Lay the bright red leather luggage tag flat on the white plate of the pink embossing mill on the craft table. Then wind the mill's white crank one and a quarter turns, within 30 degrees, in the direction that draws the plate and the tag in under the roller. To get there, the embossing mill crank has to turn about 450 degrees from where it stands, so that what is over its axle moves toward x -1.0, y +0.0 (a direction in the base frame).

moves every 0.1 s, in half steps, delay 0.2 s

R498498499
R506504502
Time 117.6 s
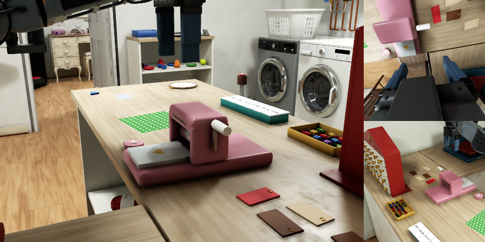C517 R498522408500600500539500408094e481482494

R518512506501500498492
R540526510501498498500
R563542513500496497486
R578556509501496496500
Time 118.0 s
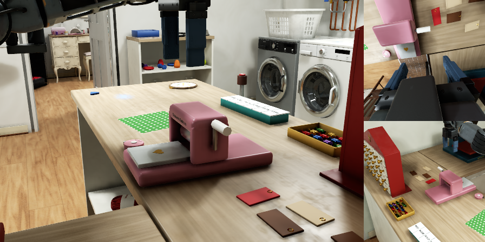C517 R502524409500600501539500408094e481483494

R583560503502496494487
R580558491504496495500
R578558477501496496495
R568562467501496496500
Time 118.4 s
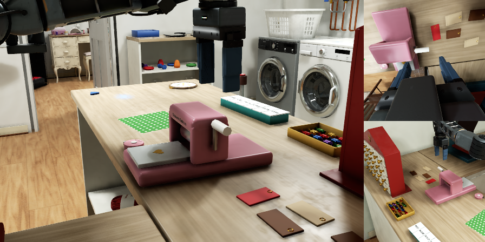C517 R519536411502600501542500409075e484490493

R555566464501496496496
R541568469501496496500
R529570479501496496496
R520568487501498496500
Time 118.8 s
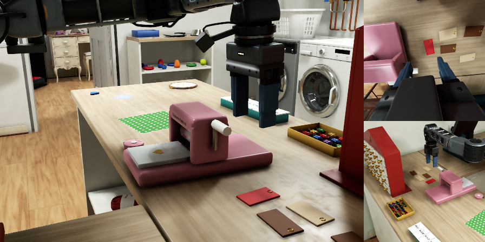C517 R533551404504600502545500411066e489497483

R516566492501498496500
R511562496
R506556499501498498496
R502548501501498498500
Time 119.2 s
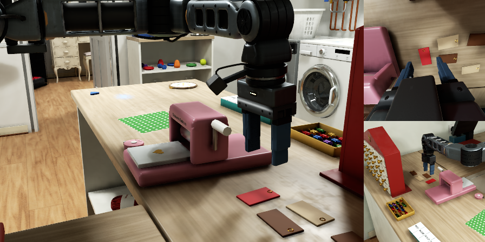C517 R537566402506600503547500412062e491505479

R502540501
R500526500
R500514500
hold
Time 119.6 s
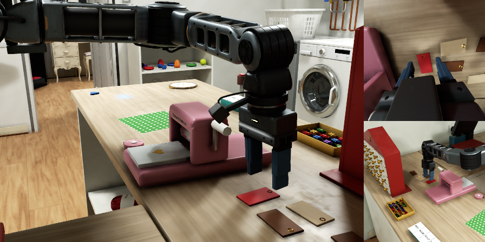C517 R538577402507600504548500412058e491511478

R499498502
hold
hold
R498496499
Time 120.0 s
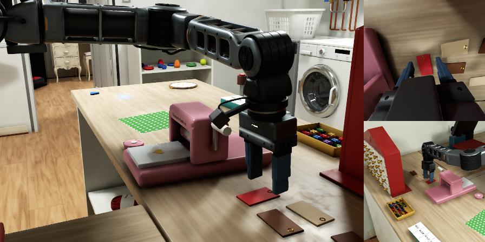C517 R539578402507600504548500412058e491512478

hold
hold
R496494499
hold
R498494499
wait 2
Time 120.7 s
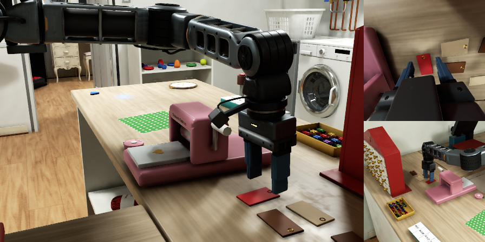C517 R538578402507600504548500412058e491512478

R497498500
R499506502500498497500
R500514503
R500518503500498500500
R499518502500498500500
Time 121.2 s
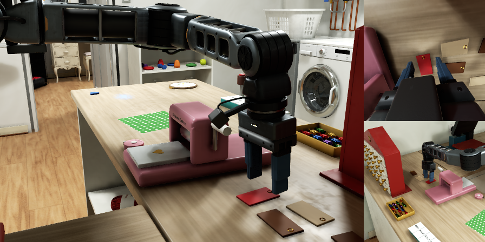C517 R538578402508600504548500412058e491512478

R497512500
R497506500
R499502502
R500500500500500500475
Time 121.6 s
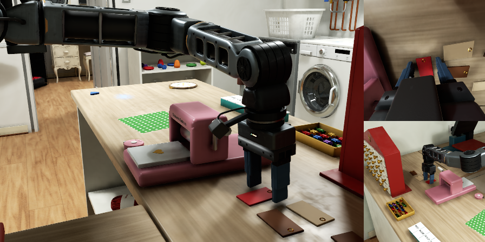C517 R539582403508600504549500413058e491514478

hold
hold
R497496500
hold
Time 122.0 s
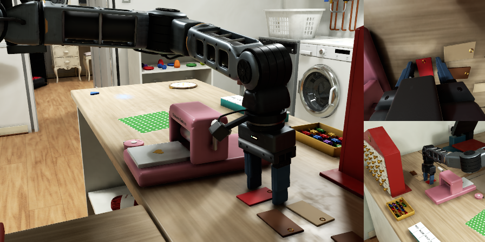C517 R539583403508600504549500413055e491515478

hold
hold
R498498499500500500492
R498500499
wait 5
R497484500
R497466500
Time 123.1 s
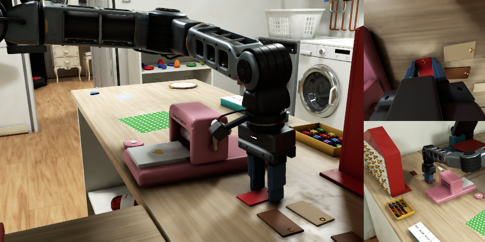C517 R539583403508600504549500413039e491514478

R500432500500502500500
R500404500500504500500
R497388500500504500500
R493388502500504500500
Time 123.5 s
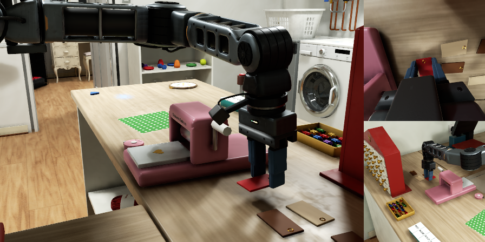C517 R539573403508600504548500412039e491510478

R482392511500504500500
R464400521500504500500
R441424535500506500500e478464546
R421450548502506501500e470480563
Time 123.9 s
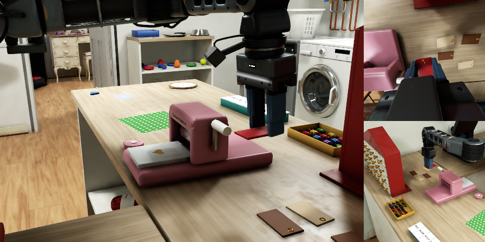C517 R536550404508600503546499411039e490497480

R412480553502506501500
R407500552
R409510554499504502500
R413512552499504502500
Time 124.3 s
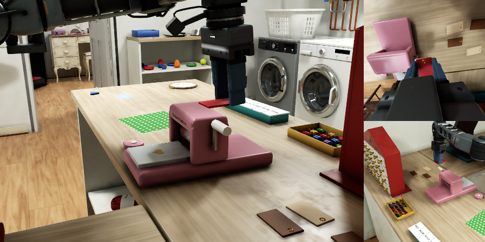C517 R520542414509600504541500409039e484491493

R422516543
R432520536500502503500
R442524534500504503500
R449528531
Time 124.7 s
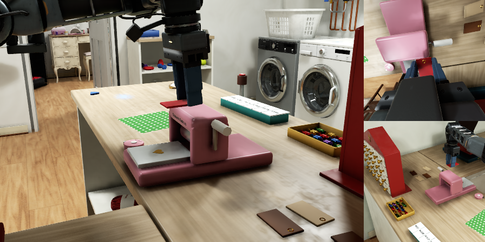C517 R502546425509600503539500408039e475492508

R455538526500502500500
R462550524
R475558516500502500500
R487558510500502500500
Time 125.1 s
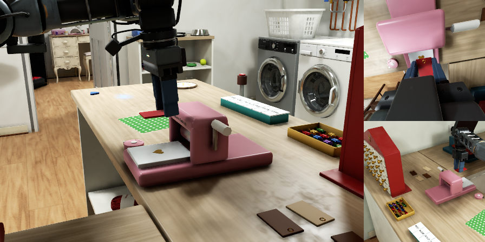C517 R491555432508600503537500407039e467498517

R495552504500502500500
R499540502
R500524500
R500512500
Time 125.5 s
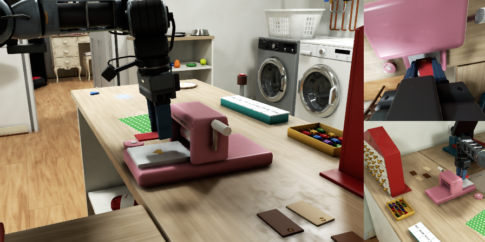C517 R490566434508600503536500407039e466504519

hold
hold
hold
R500498500
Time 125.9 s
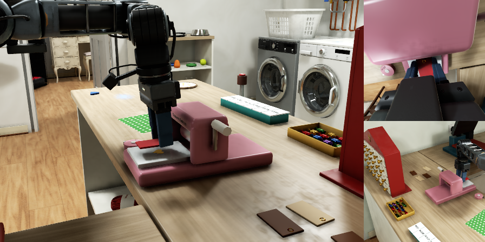C517 R490569434508600503536500407039e466507519

R503500500
R504504501e499510502
R504504501500502500500e498514503
R505504504
R506502502
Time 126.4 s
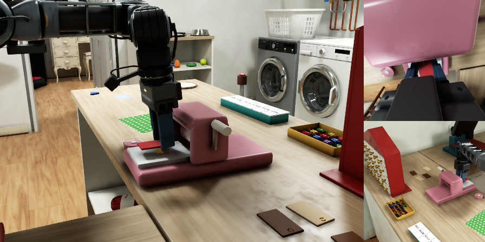C517 R491570434508600503536500407039e466507519

R504504501
R504504501
R505504504
R506504502
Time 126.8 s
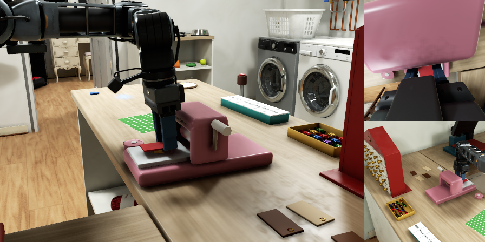C517 R492571435508600503536500407039e465509519

R503504500
R500504500
R498506499
R498506499
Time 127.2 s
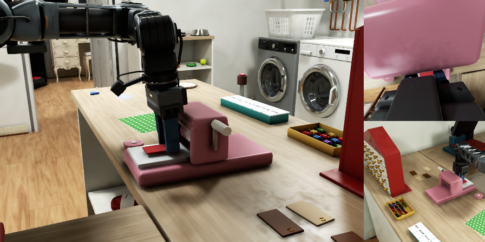C517 R493573435508600503536500407039e465510519

R498506499
R498498499
hold
hold
hold
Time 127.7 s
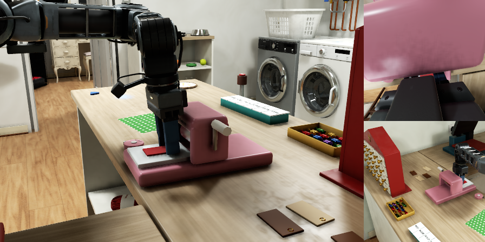C517 R493574435508600503536500407039e465510519

hold
hold
hold
hold
hold
R498498499500500500513
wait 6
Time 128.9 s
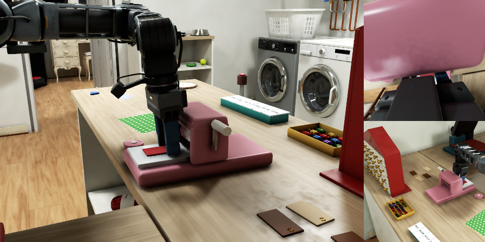C517 R493574435508600503536500407052e465510519

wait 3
R498482499
R498466499500498500500
R498450496500484500500
R496442489500470500497
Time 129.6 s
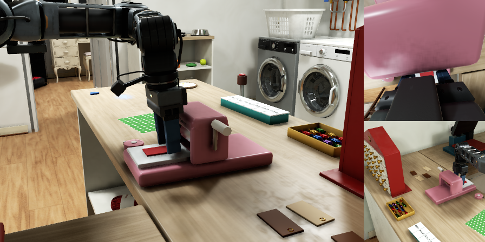C517 R493571435508600503536500407052e465510519

R493444477500464500500
R490454467499464502500
R487462455499462502500
R484472445500462500497
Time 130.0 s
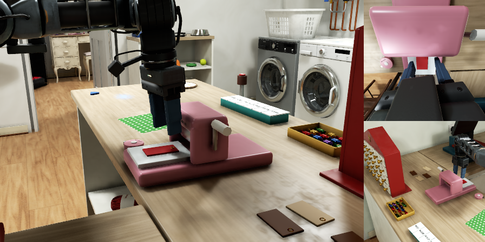C517 R492559431507600504558500418049e469502515

R483478437500464500500
R486482436499464502500
R490482440499462502500
R494482445500462500497
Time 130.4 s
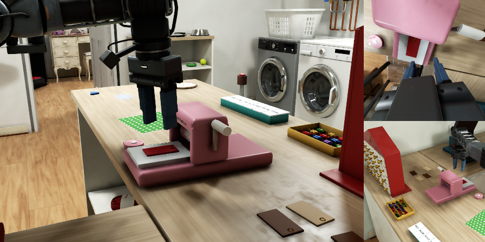C517 R489555420506600506576500435046e476498507

R500482450500462500500
R504482455499462502500
R512482464499462502500
R519484472498464499496
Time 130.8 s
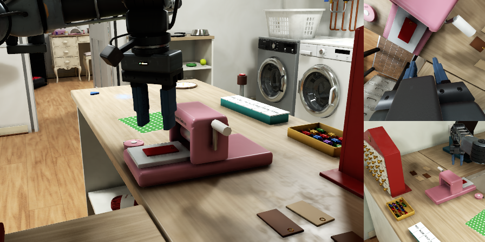C517 R489552408503600507591500459043e483495495

R527484481498464499500
R536482489500464500500
R547482501500464500500
R557482511498462499497
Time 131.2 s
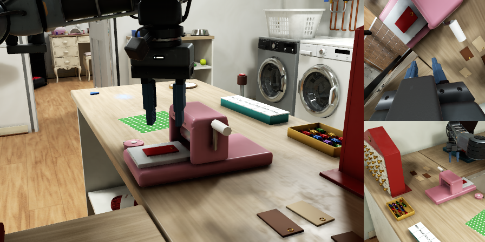C517 R494549403501600506599500486039e486492488

R565482520498462499500
R567482524498464499500
R569484525500464500500
R566490525500464500500e499506504
